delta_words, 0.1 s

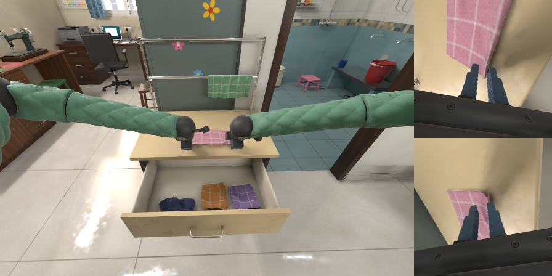R 124 529 617, -2 81 58, 2 58 -81, 16. L -89 530 612, -2 82 58, 2 58 -81, 16. Base. Head 0 39. Camera 1361, 0 64 77, 100 0 0

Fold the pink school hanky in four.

R right 1 up 8 near 11 tipnear 2 open 3 L up 8 near 11 tipnear 2 open 1 B500500500
